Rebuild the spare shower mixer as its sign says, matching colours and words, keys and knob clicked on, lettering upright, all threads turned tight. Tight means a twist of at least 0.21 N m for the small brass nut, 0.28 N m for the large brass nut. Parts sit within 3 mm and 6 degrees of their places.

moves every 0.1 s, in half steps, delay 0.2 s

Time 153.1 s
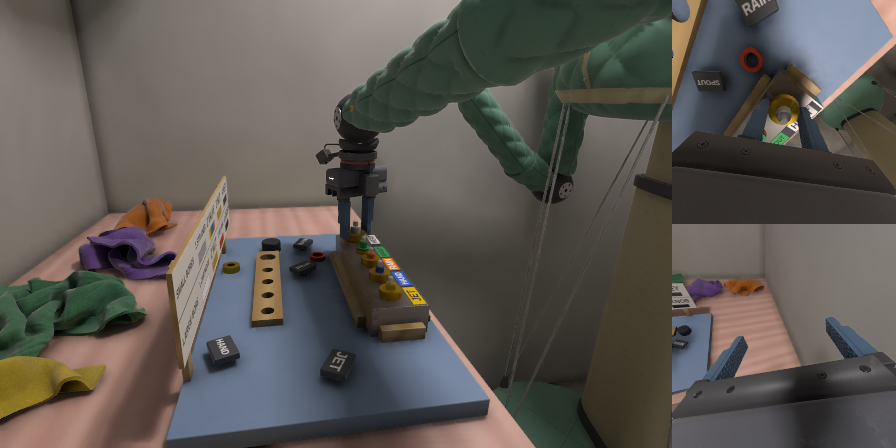C518 R526505516409537518505466594110e671560543 L510561423500600500593500537040e558466314

L502498501500614500500
L502498501500612500500e482478509
L502498501500612500500
L502498501500616500500
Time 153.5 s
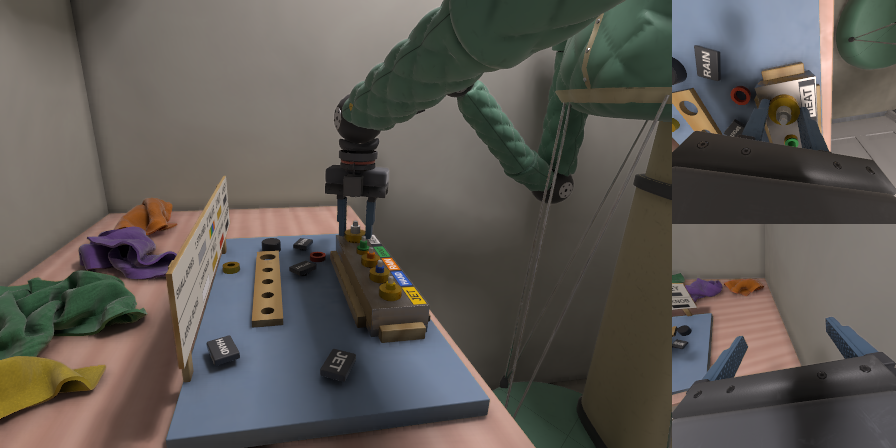C518 R526505516409537518505466594110e671560543 L510561423499600500584501446040e555461315

L502498501498614499500e481478511
L502498501498612499500
L502498501498614499500e479472512
L502498501498614499500
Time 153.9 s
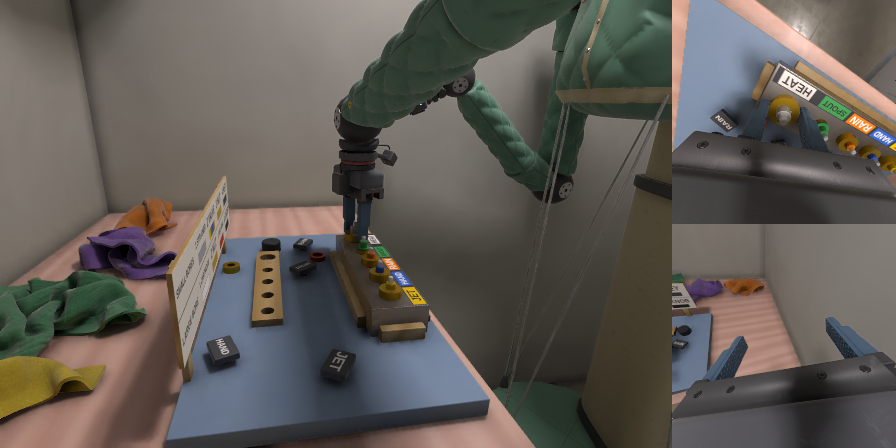C518 R526505516409537518505466594110e671560543 L510561423500600500514500401040e553456316

L502498501500616500500
L502498501500606500500
L502498501500596500500e483478512
L502498501500574500500
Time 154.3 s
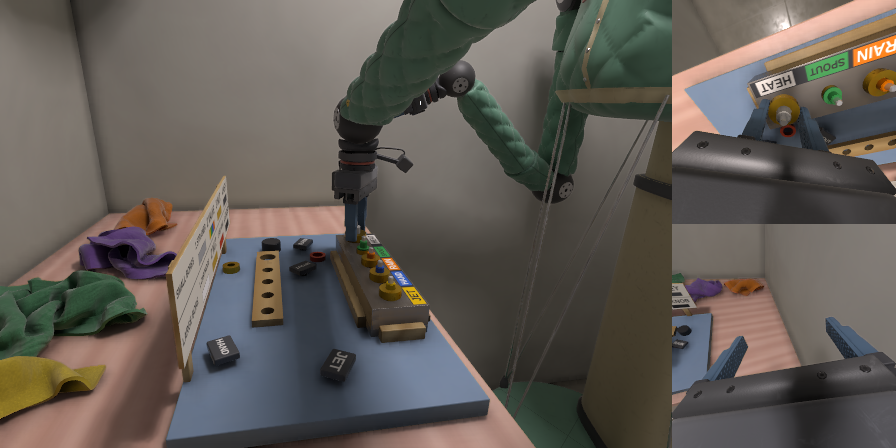C518 R526505516409537518505466594110e671560543 L510561423500600500437500423040e550451317

L504498502499552502500
L504498502499528502500
hold
hold
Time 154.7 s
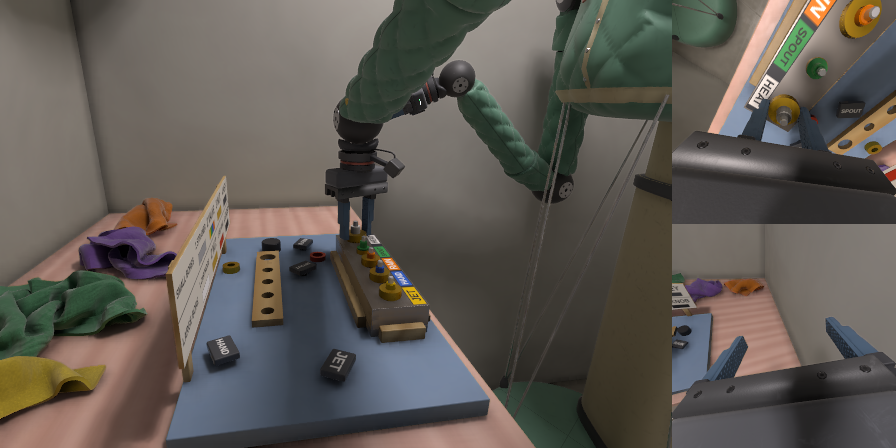C518 R526505516409537518505466594110e671560543 L510561423500600500411500455040e548448318

L502498501500488500510
L502498501500474500507
L502498501499446502500
L503498504499416502500
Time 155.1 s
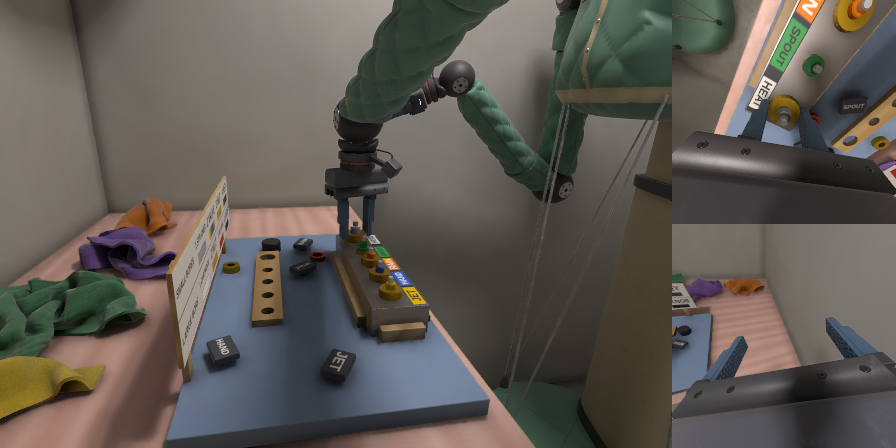C518 R526505516409537518505466594110e671560543 L510561423500600500413500450050e548448318

L503496504500398500500e507522499
L504496502500390500500
L501496503500386500500
L504500502500386500500e510528498
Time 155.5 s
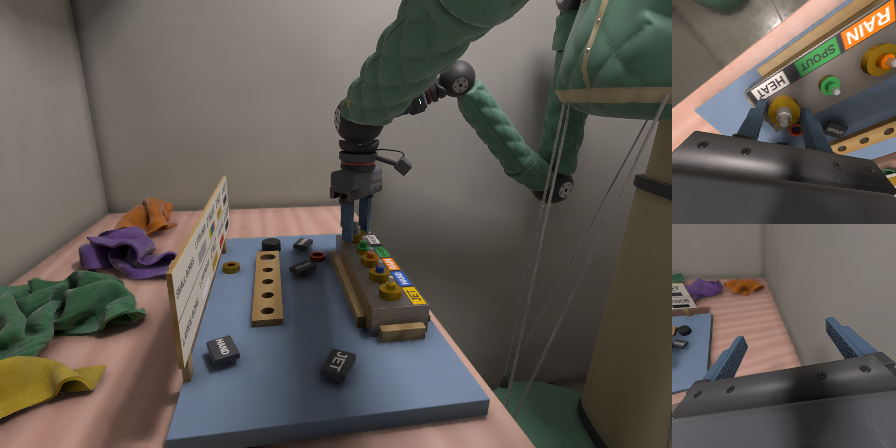C518 R526505516409537518505466594110e671559543 L510561423500600500470500405047e551453317

L502498501500386500500
L502496501500386500500
L502496501500388500500e509524500
L502498501500386500500
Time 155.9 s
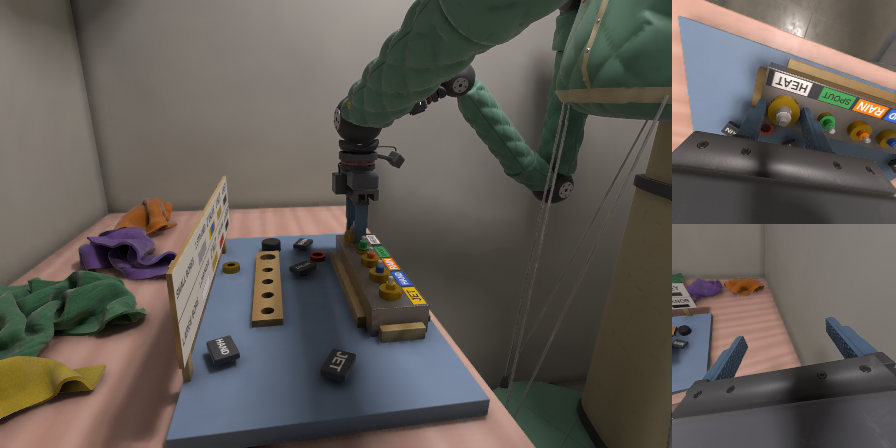C518 R526505516409537518505466594110e671560543 L510561423500600500543500410047e554458315

L501498503500388500500
L503498504498386499500e508524502
L504496502498386499500
L501496503499386502500
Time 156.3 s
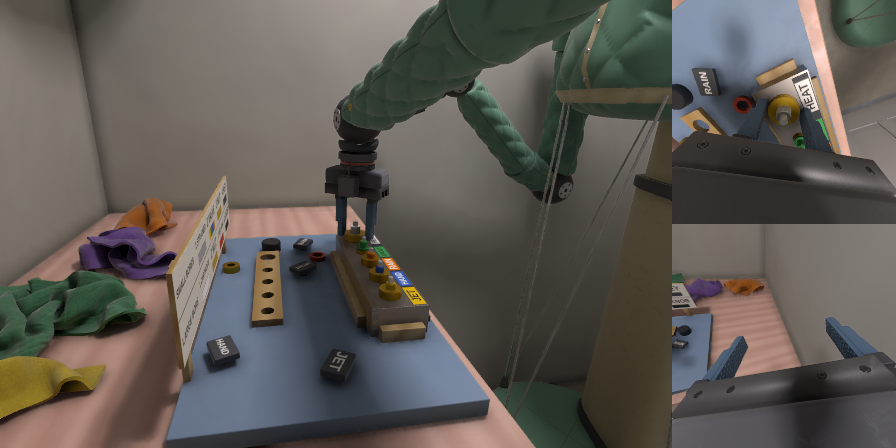C518 R526505516409537518505466594110e671560543 L510561423500600501596500472047e557463314

L502498501499384502500e511526501
L502498501500386500500
L504498502500388500500
L504496502500388500500e510524502
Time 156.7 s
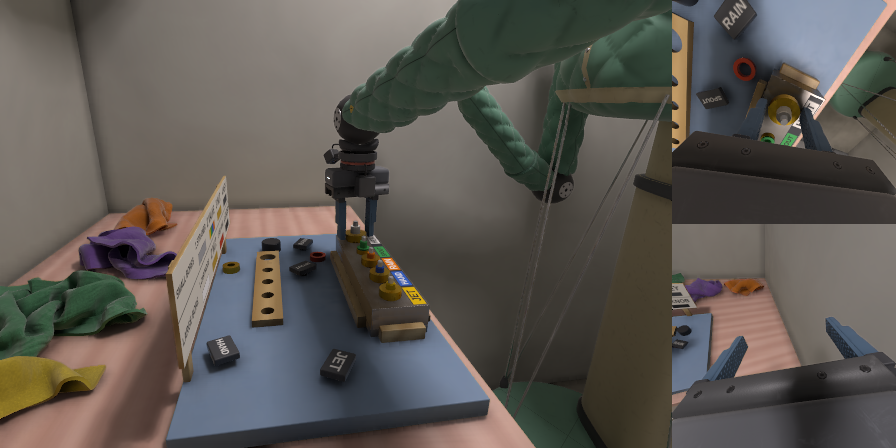C518 R526505516409537518505466594110e671560543 L510561423500600500577500563047e560469314

L501496503500388500500
L501498503500388500500
L504498502499386502500
L502496501499386502500e512524503
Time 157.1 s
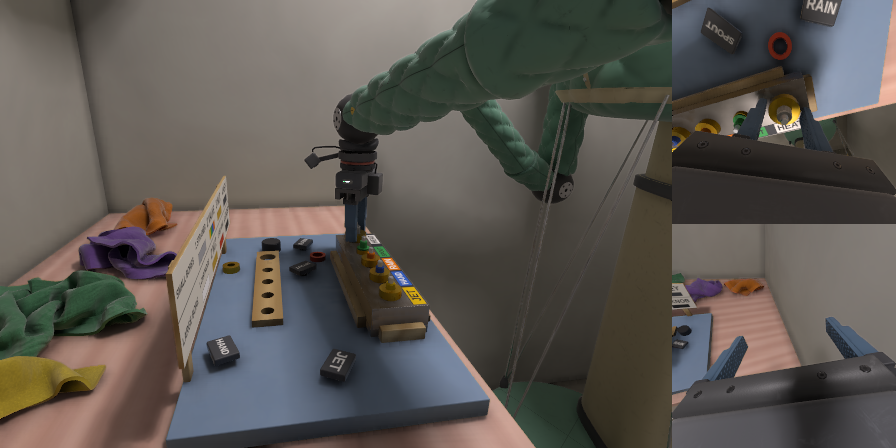C518 R526505516409537518505466594110e671560543 L510561423500600500514500599047e563474314

L502498501500388500500
L502498501500388500500
L504498502500388500500e514528504
L502496501499396502500
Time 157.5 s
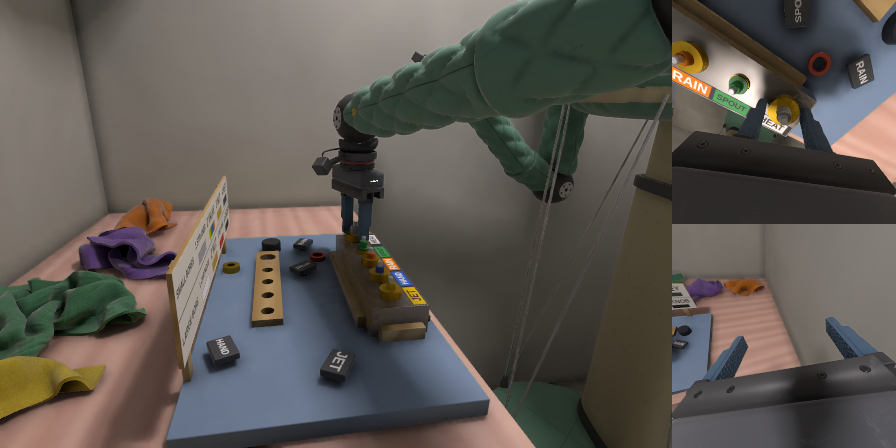C518 R526505516409537518505466594110e671559543 L510561423500600500435500576047e566480314

L501496503499404502500
L504498502500428500500
L504498502500454500486e503510504
L502496501500486500500
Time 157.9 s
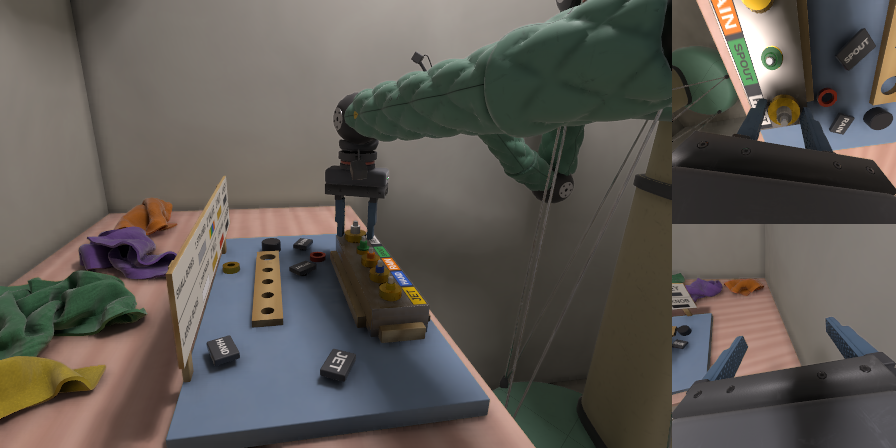C518 R526505516409537518505466594110e671560543 L510561423500600500400500506047e570485314

L501496503500516500500
L502498501500550500500
L502498501500580500500
L502498501500600500500e480474500
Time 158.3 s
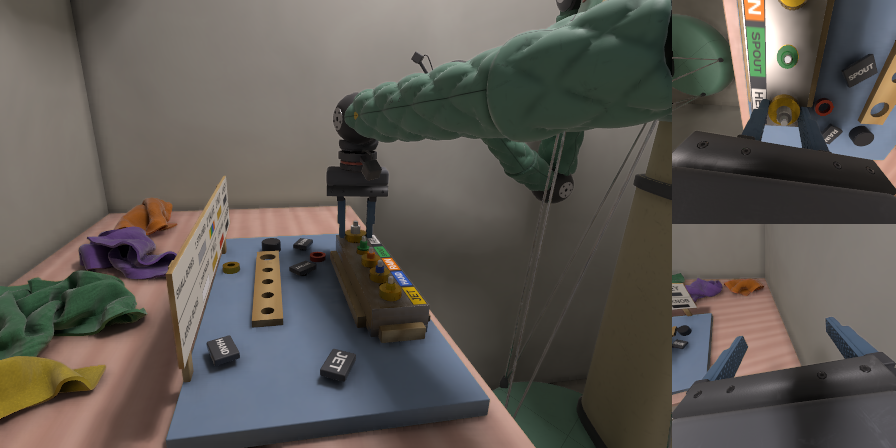C518 R526505516409537518505466594110e671560543 L510561423500600500401500516040e569484314

L502498501500610500500
L502498501500612500500
L502498501500614500500e481474502
L502498501500614500500
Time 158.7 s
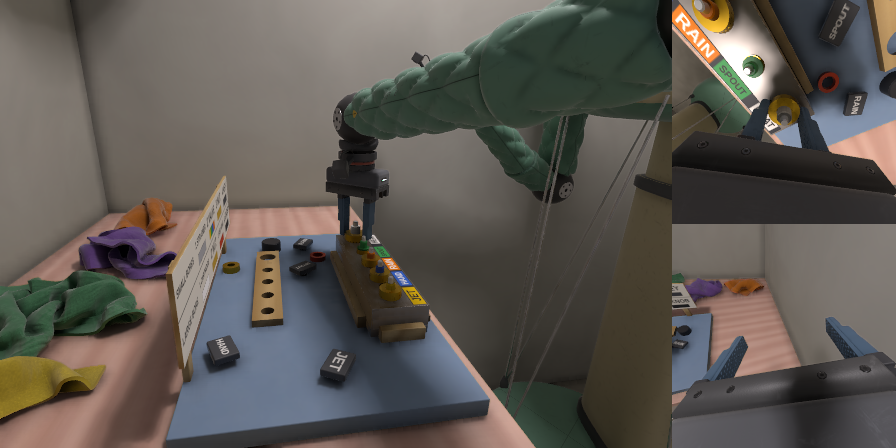C518 R526505516409537518505466594110e671560543 L510561423500600500433500574040e565479314

L502498501500614500500
L502498501500614500500e481474502
L502498501500614500500
L502498501500614500500
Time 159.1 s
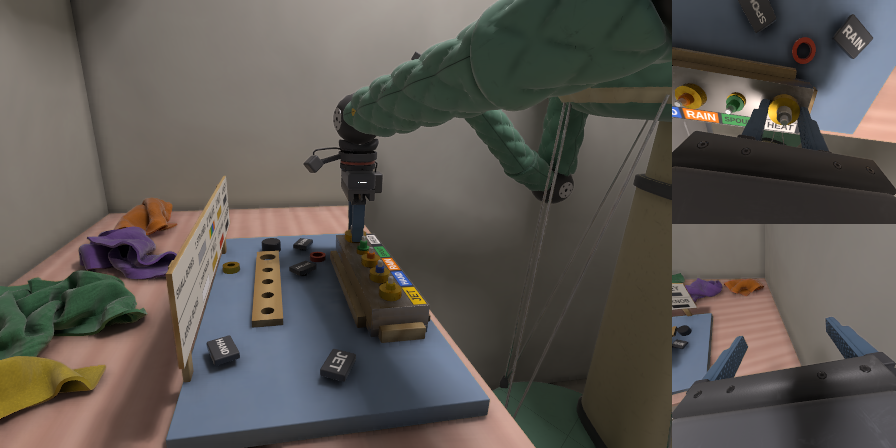C518 R526505516409537518505466594110e671560543 L510561423500600500512500599040e562473314

L502498501500614500500e482476505
L502498501500612500500
L502498501500614500500
L502498501500612500500e483476508
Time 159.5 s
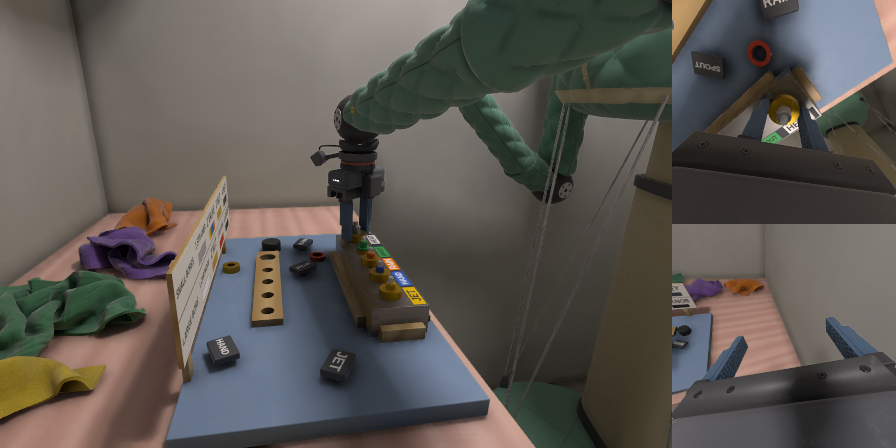C518 R526505516409537518505466594110e671560543 L510561423500600500583500556040e559467314

L502498501500612500500
L502498501500612500500
L502498501500614500500e482480509
L502498501500612500500
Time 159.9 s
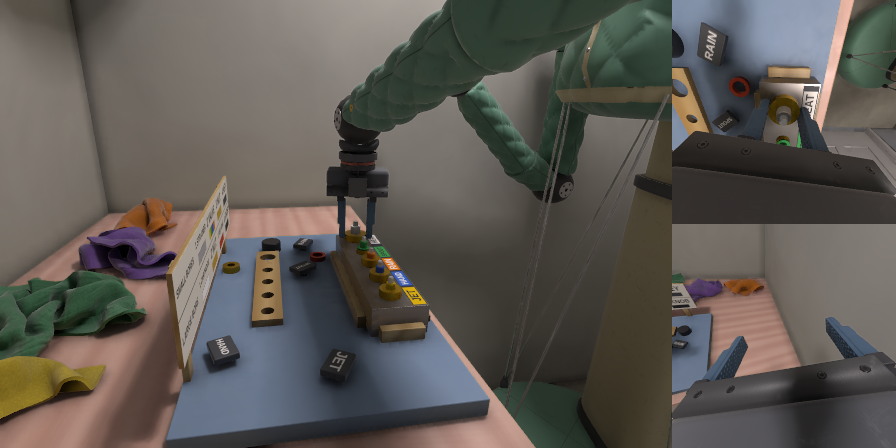C518 R526505516409537518505466594110e671559543 L510561423500600500593500464040e556462315

L502498501500614500500
L502498501500612500500e481476511
L502498501500614500500
L502498501500616500500
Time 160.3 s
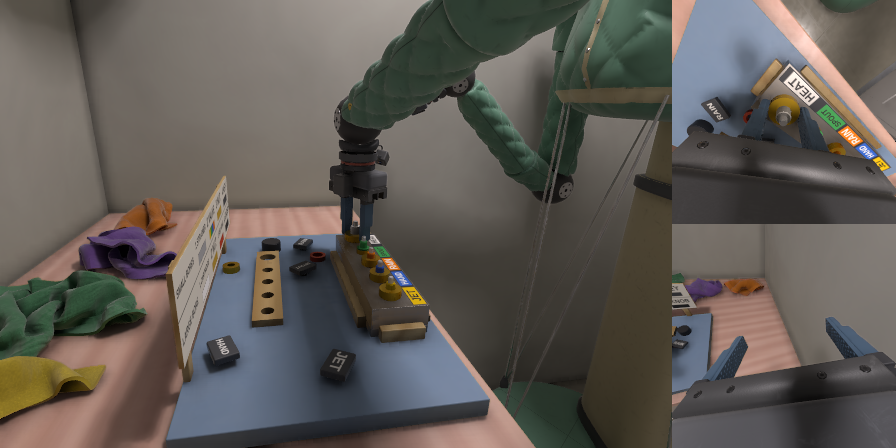C518 R526505516409537518505466594110e671560543 L510561423500600500545500411040e553457315

L502498501500612500500e481476513
L502498501500614500500
L502498501500608500500
L502498501500594500500
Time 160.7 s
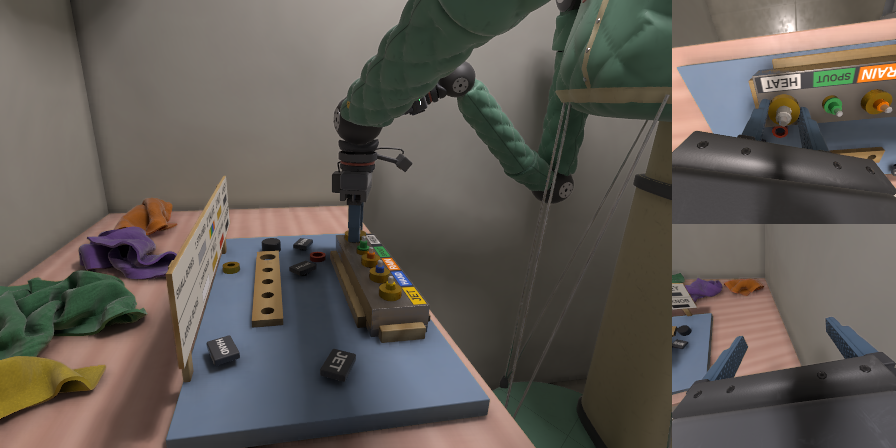C518 R526505516409537518505466594110e671560543 L510561423500600500452500412040e550451317

L502498501500574500500
L502498501500552500500
L502498501500528500500
hold
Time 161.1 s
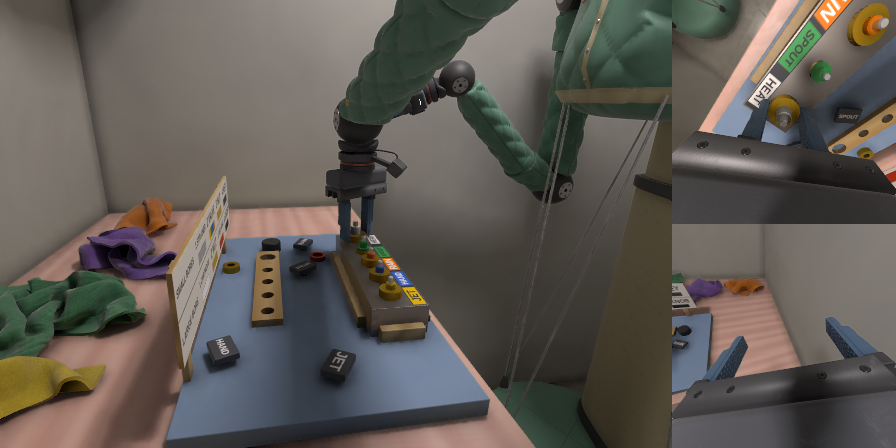C518 R526505516409537518505466594110e671560543 L510561423500600500413500451040e548449318

hold
L504498502500490500510e495500506
L504498502500476500507
L501498503500452500500
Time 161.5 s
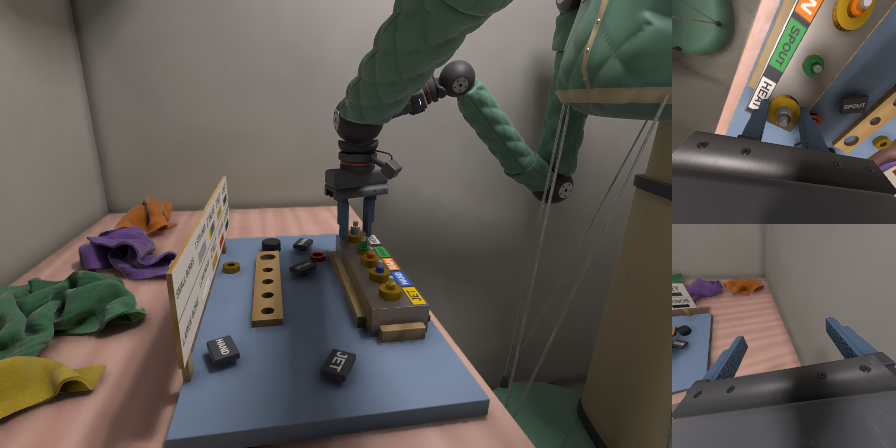C518 R526505516409537518505466594110e671560543 L510561423500600500412500453042e548448318

L501496503500428500500
L504496502499414502500
L504496502499404502500e507522499
L503496504500410500500
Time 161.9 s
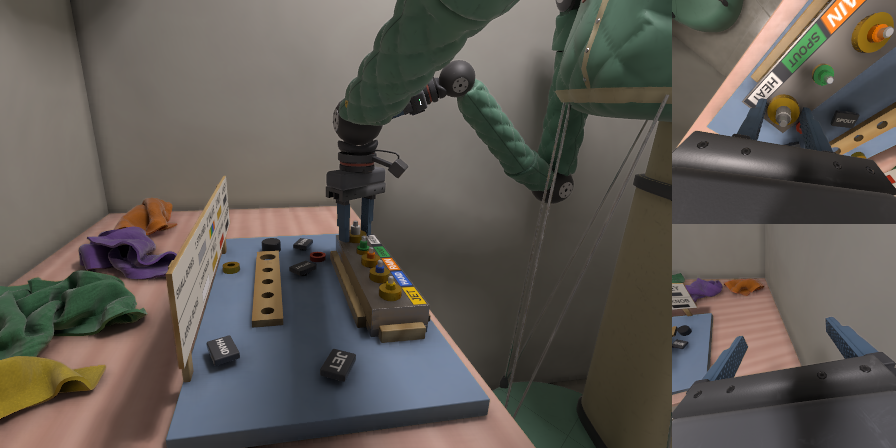C518 R526505516409537518505466594110e671560543 L510561423500600500436500423047e550451317

L503496504500422500500
L502498501500438500500
L502498501500460500486
L502496501500488500500
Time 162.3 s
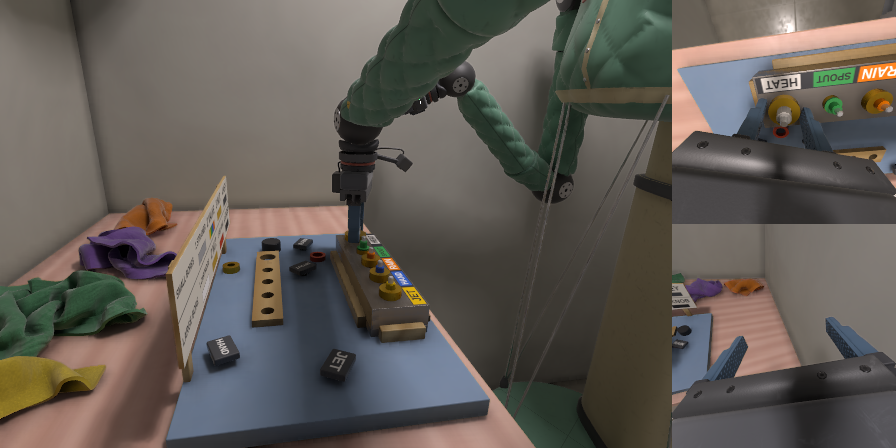C518 R526505516409537518505466594110e671560543 L510561424500600500494500400047e552455316

L502496501500512500500
L502498501500536500500e489490508
L502498501500554500500
L502498501500560500500
